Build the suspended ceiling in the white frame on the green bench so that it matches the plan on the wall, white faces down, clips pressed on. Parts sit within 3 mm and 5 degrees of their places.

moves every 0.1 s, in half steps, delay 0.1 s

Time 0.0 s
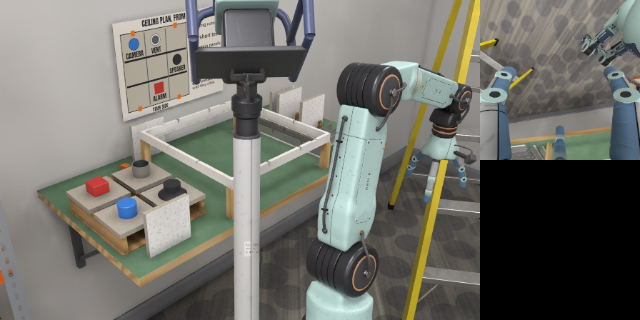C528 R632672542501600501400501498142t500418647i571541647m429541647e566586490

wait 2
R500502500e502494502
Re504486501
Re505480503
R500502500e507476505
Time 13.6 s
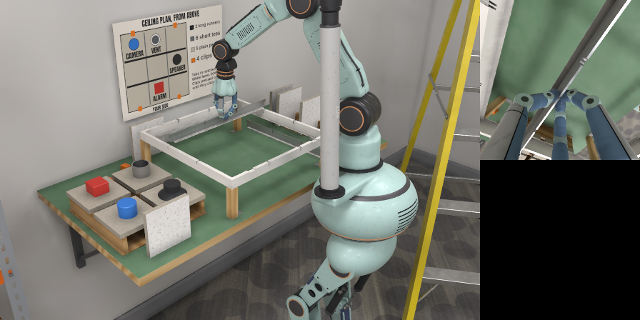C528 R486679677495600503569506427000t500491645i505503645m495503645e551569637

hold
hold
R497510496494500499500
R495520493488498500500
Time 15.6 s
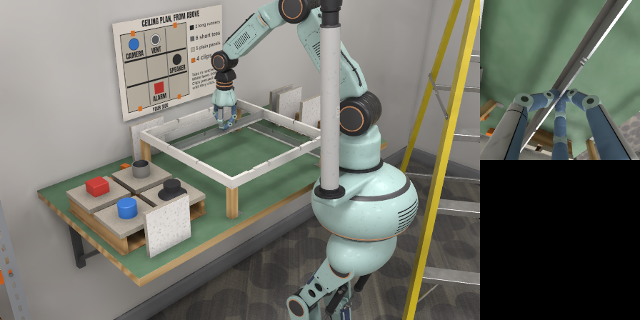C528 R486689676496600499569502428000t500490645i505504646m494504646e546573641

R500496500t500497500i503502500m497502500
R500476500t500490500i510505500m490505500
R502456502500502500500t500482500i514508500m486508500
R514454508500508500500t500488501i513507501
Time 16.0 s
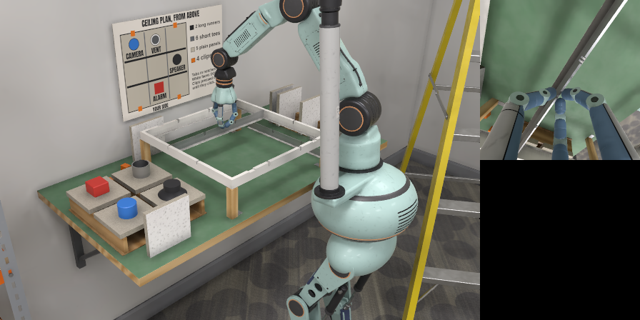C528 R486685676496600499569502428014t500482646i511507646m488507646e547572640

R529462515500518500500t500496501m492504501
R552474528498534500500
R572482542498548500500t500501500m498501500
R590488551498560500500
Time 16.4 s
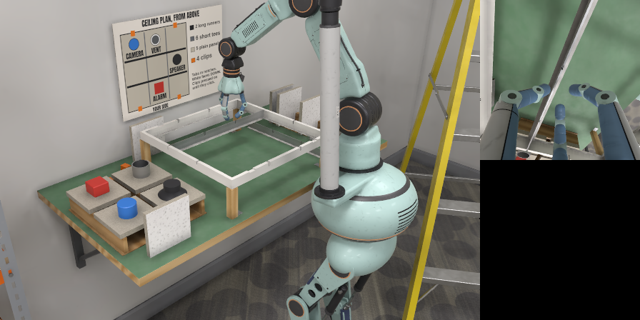C528 R496678682495600499550502413035t500474647i522513647m478513647e556567639

R599494556496566499500
R599498556496566499500
R599500556496564499500
R601502557496566499500
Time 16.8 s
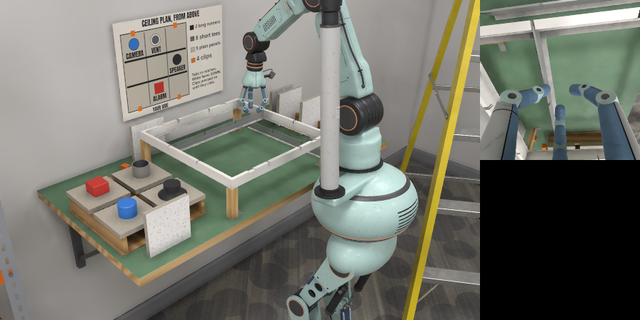C528 R515677693494600498508499400035t500474646i522513647m478513646e564564640

R601504557498568498500
R597510554498566498500
R592518551496564499500
R576530539495556497500
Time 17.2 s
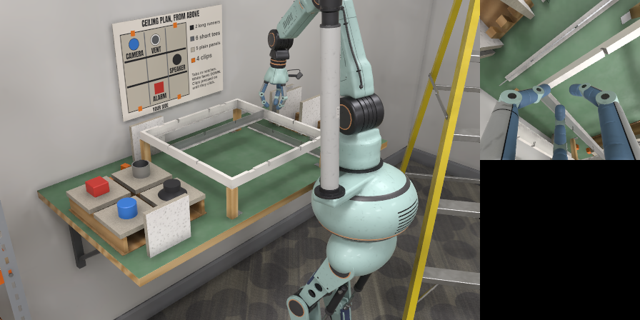C528 R536678706493600498459495409035t500474646i522513647m478513646e571564644

R558544528495546497500
R539566515495536497500
R526584508496528499500
R513584502496518499500
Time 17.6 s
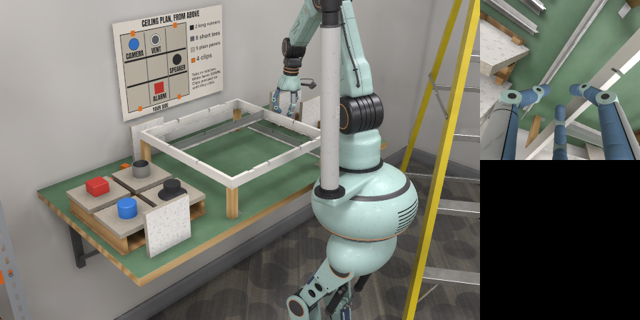C528 R549692711493600496430492429035t500474646i522513647m478513646e572569655

R506576497
R501558496500502500500
R499540496
R500520498
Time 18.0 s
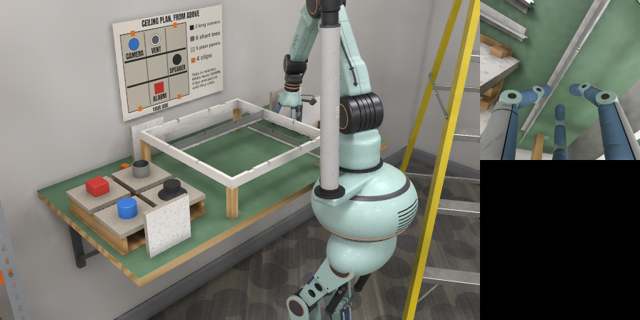C528 R549706711493600494428491432035t500474646i522513647m478513646e569575663

R500506500
hold
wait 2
R498506502t500505500i496497500m504498500
R498514502500500498500
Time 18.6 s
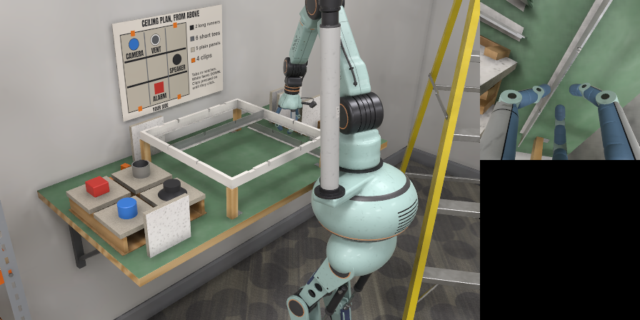C528 R549707711493600495428491432035t500474646i522513647m478513646e569576664

R498524502t500505500i495497500m504498500
R498532502t500505500i495497500m504497500
R500532500t500505500i495497500m504497500
R500526498t500505500i495497500m504497500
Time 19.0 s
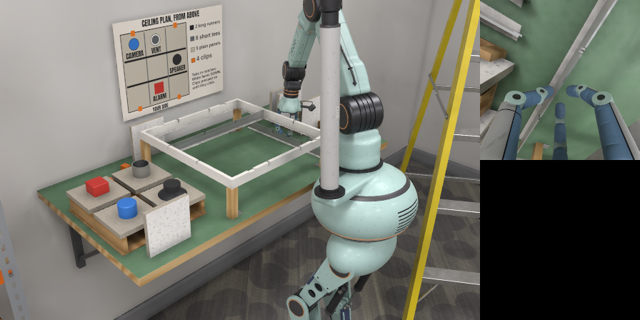C528 R549712711494600494428492432022t500481647i516509647m483510646e567579668

R500518498t500505500i495497500m504498500
R500510500t500505500i495497500m504498500
R500504502t500505500i495497500m504498500
Rt500499500i495497500m504498500
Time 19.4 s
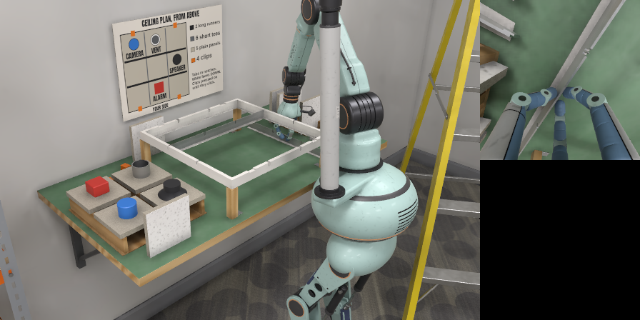C528 R549716711494600494428492432012t500487647i511506647m487508647e567581669

Rt500498500i495497499m504497500
Ri495497499m504497500
Ri499499499m505497500
Rm505498500
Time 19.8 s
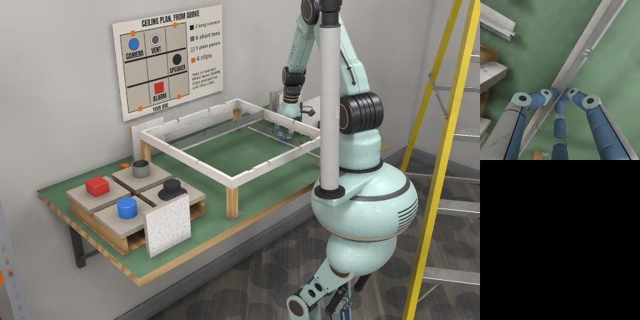C528 R549716711494600495428492432005t500486647i506504647m491505647e567581669

Rt500506497i492495495m507496495
Rt500518490i477487483m521488483
R502496502t500528482i466481468m531482469
R502476502t500529479i464480463m534481465
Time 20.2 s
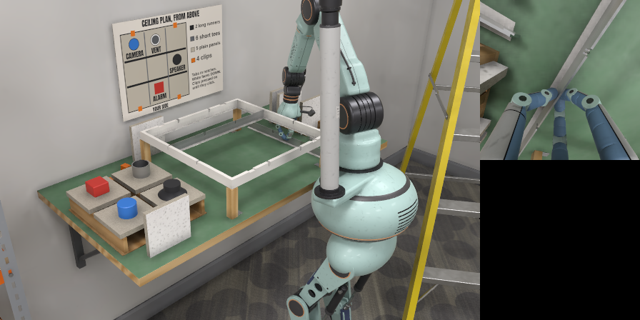C528 R549716711494600495428492432000t500489646i505502646m494502645e567581669

R504452501i465480464
R506426499502502502500t500528480m533482466
R506408497505502505500
R505398491507498505500
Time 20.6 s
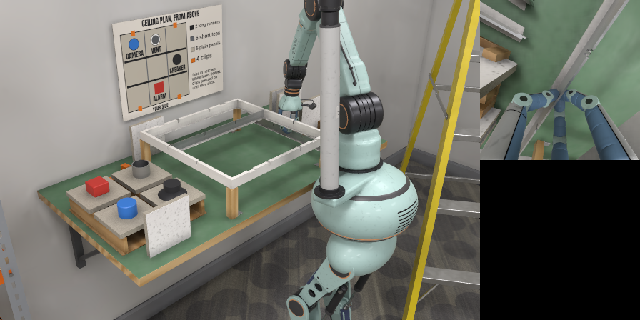C528 R550704712493600496427492432000t500490645i504502646m495502645e571572660

R504396487507496505500
R497410480507490503500
R487424474505484503500
R472440458504472499500
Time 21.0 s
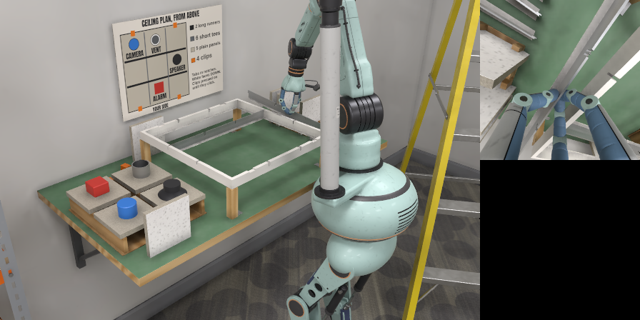C528 R550683708489599501431494428000t500490645i504502646m495502645e576563643

R464456447501462496500
R475476464501474496500
R492492487500490500500
hold
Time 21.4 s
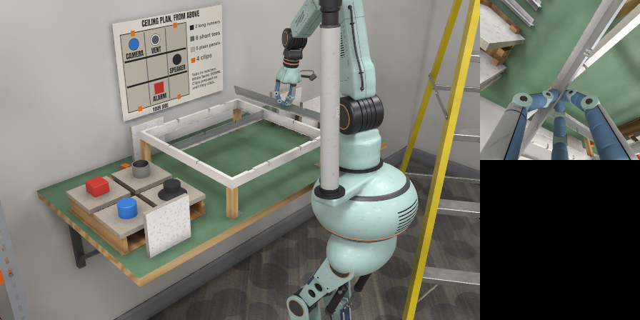C528 R544675700491600501446496416000t500490645i504502646m495503645e577560636

hold
R473492464499472496500
R444484424501446494500
R433484406501434494500
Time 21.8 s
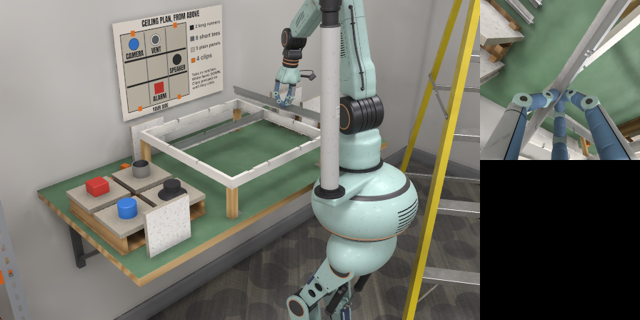C528 R541674695492600500459497409000t500490645i504503646m494502645e577559631

R437488407501434494500
R437490409499432496500
R439492409499434496500
R439494407499432496500
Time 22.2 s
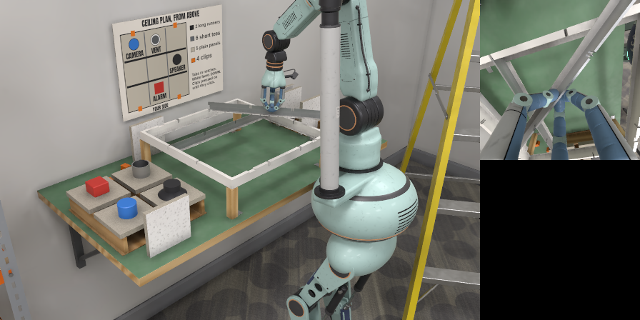C528 R527672674497600499508499400000t500490645i504502646m495502645e577557624

R439494407500434498500
R444500414498440498500
R452506425498446498500
R461518440498456500500
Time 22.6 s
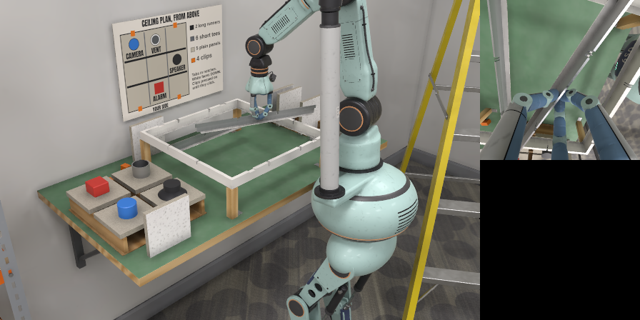C528 R516671657501600499548499412000t500490645i504502646m495502645e576557622

R472528456498468500500
R484532476498482500500
R495530493
R500518500
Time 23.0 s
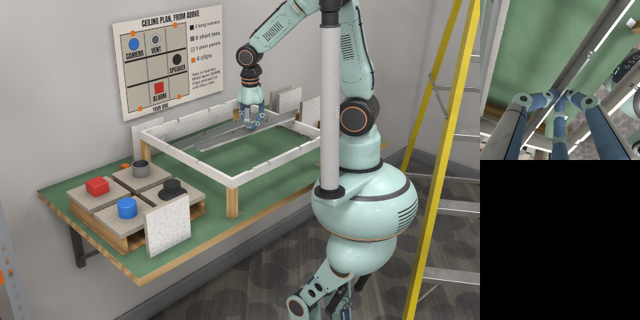C528 R510677647502600499568498427000t500490645i504502646m495502645e570558622

R500506500
hold
hold
hold
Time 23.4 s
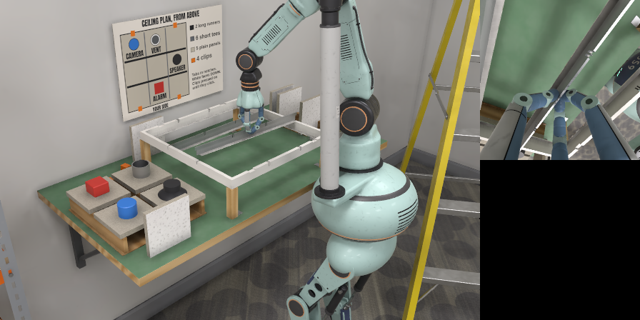C528 R510679647502600499568498427000t500490645i504502646m495502645e569559623

R502510498498494502500
R501520496496488503500
R501524496498492502500
R502522498498498502500
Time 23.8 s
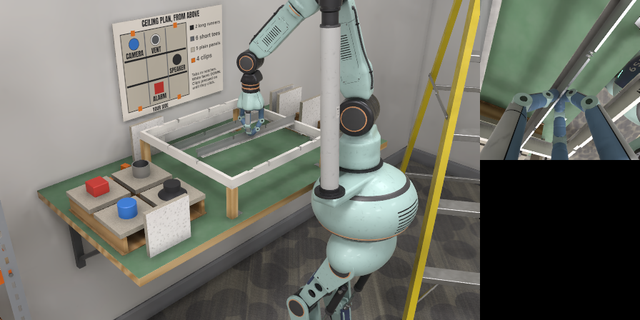C528 R510682646500600497572498430000t500490645i504502646m495502645e567559624

R502514502
R505506505
R503506504502500500500
R500510500504500497500
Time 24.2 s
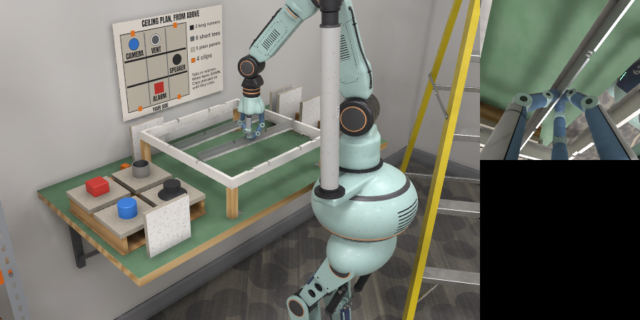C528 R511685647500600497572498431000t500490645i504502646m495502645e566560625

R500516498503500495500
R498516498
R498514498
R500512500
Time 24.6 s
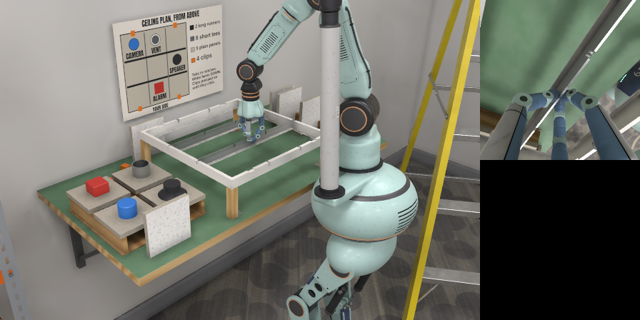C528 R510688646502600498572498431000t500490645i504503646m495502645e562561626

R500508500
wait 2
Rt500521486i472484475m527485476
R500500500t500508496i489494493m510494493
R500498500t500499500i501500500m499500500
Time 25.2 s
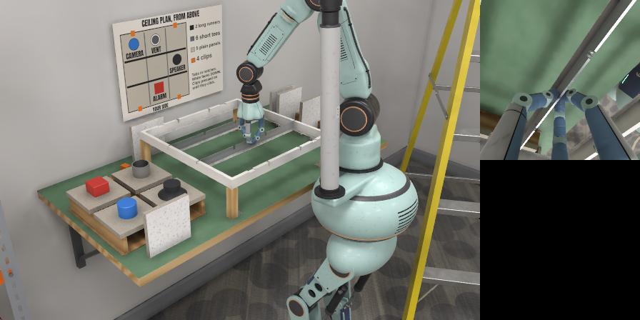C528 R510689646502600499572498431000t500489645i504503646m494503645e562561626

R500494500t500497500i503501500m498501500
R500476500t500496500i504502500m496502500
R502458502t500484500i516509500m487508500
R514454508502510500500t500485501i519510500m485509501
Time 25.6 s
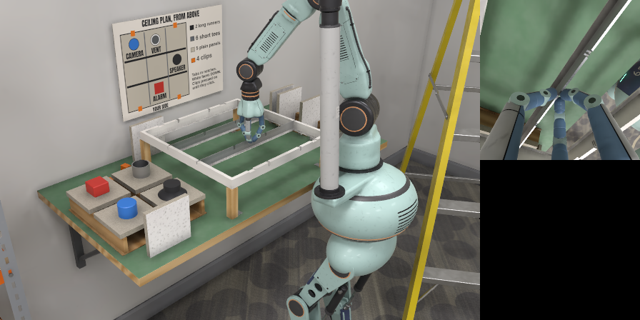C528 R510686646502600499572498431007t500485645i508505646m491505646e564560625

R527462516502522500500t500492501i513507500m489507501
R545474525500538500500i505503500
R563486534500552500500
R575494544502562500500
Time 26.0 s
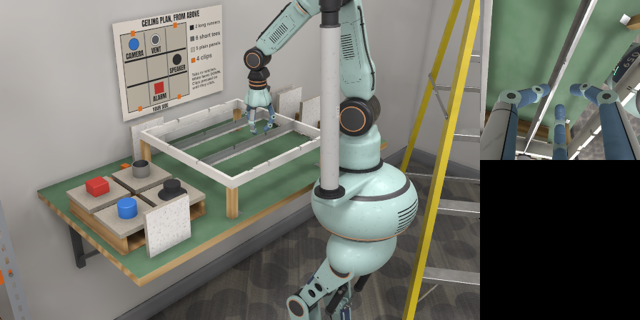C528 R520678652501600499551499414036t500474647i523513646m478513647e575557622

R584498548502570498500
R586502548502572498500
R586502548502572498500
R585502546502570498500
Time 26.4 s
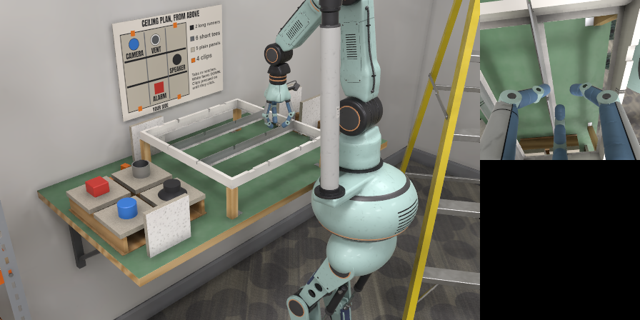C528 R538678663500600499500499400036t500474647i523513646m478513647e582555619

R585504546502572498500
R583504546504572497500
R583506546504570497500
R584506548502572498500
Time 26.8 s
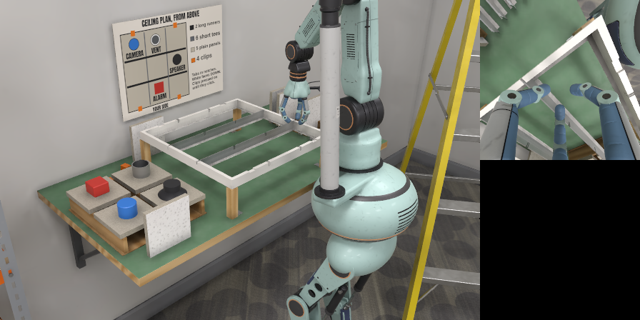C528 R556679673499600500449499414036t500474647i523513646m478513647e584555618

R581508547502572498500
R581514545502572498500
R580520541502570498500
R578526541501570496500
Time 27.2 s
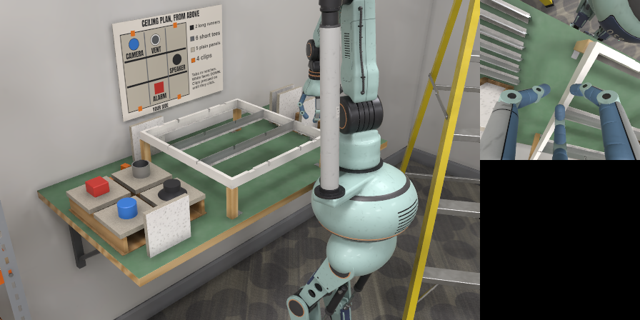C528 R574682683499600500412499453036t500474647i523513646m478513647e584556624

R576530539499570496500
R576534539500572498500
R576536539502572498500
R578538539502572498500
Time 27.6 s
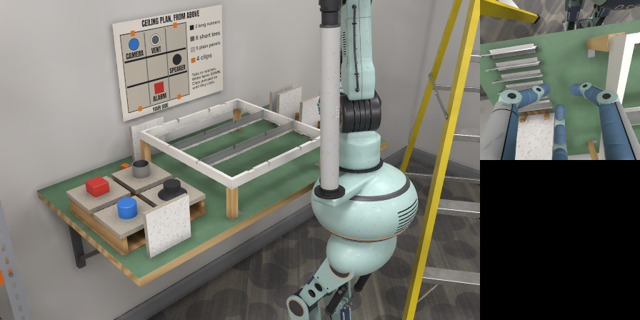C528 R590689691499600500400499504036t500474647i523513646m478513647e586559637

R578538539502570500500
R576540539502570500500
R573542536500568498500
R562544532500558498500
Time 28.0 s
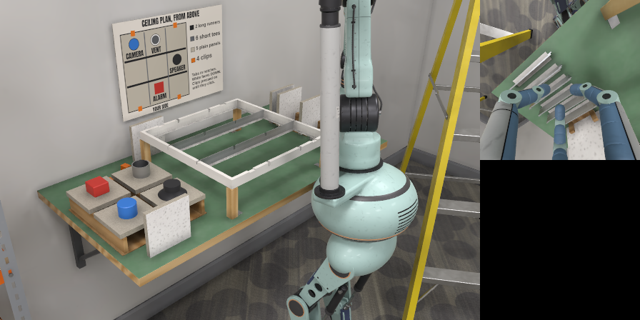C528 R607697700499600500416499554036t500474647i523513646m478513647e593564651

R549546526500546498500
R529542517500528498500
R514536508502514500500
R504522501
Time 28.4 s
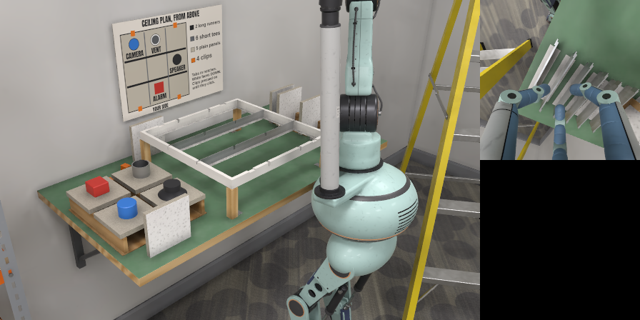C528 R614706704499600500431499572036t500474647i523513646m478513647e598570661

hold
hold
hold
hold
R503502504500500498500t500505500i497498500m505497500
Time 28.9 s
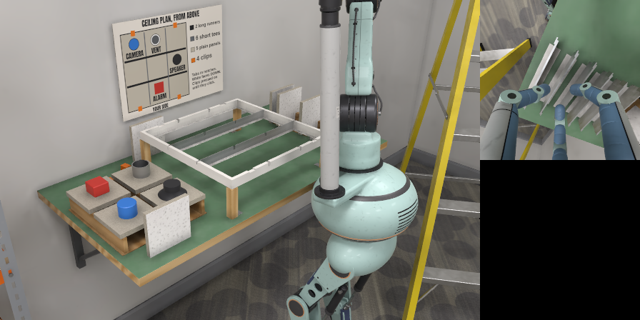C528 R614707704499600501431499573036t500474647i523513646m478513647e598571661

R505508505
R505520503t500505500i497498500
R502530502t500505500i497498500m505497500
R502532500t500505500i497498500m505497500
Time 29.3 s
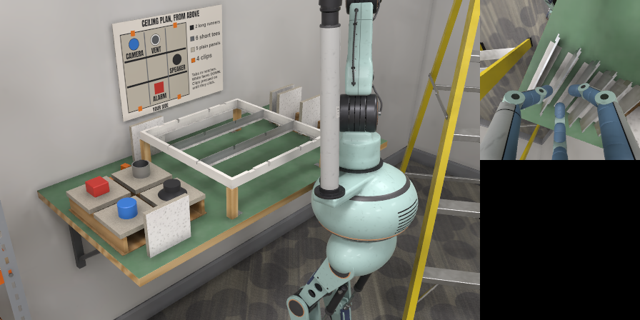C528 R615710704500600501431499573027t500479647i520512646m482510647e599573665

R502526498t500505500i497498500m505497500
R500518498t500505500i496498501m505497500
R500510500t500505500m505497500
Rt500505500i496498500m505497500
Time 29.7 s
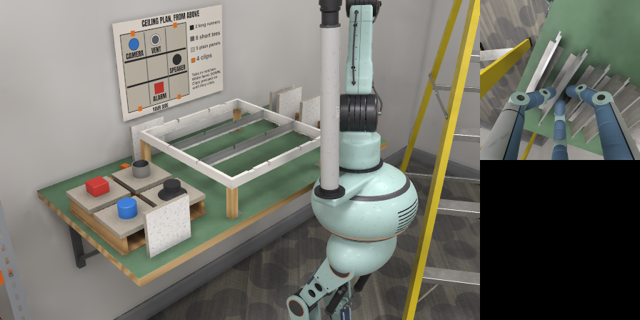C528 R615715704500600501431499573015t500486647i516509647m488507647e600575668

R502500498t500505500i495497500m505497500
R502500498t500501500i495497500m506497500
Ri495497500m501499499
Rt500499499i495497499
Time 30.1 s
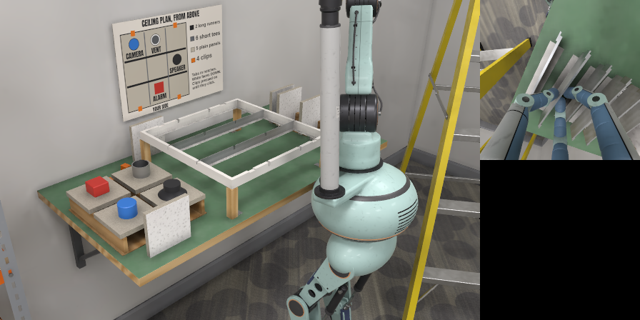C528 R616716704500600501431499573006t500489647i511507647m493505648e600575668

Ri494497499
Ri495497499
Rt500506497i494496496m507496496
R500496500t500518490i480488484m522487484
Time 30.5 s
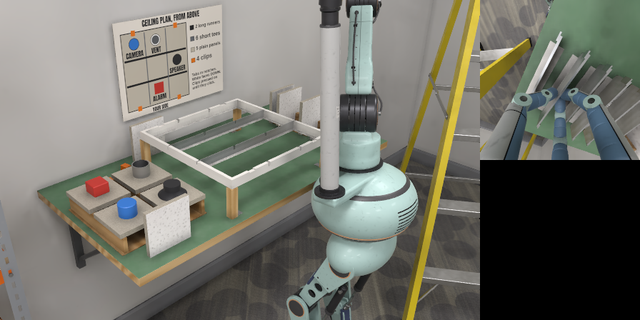C528 R616716704500600501431499573004t500487647i506504647m492505647e600576668

R500476498498498500500t500528482i469482470m533481470
R495454497498496500500t500529479i467480465m535480465
R480434489500490500500i467481466
R462424478500482500500
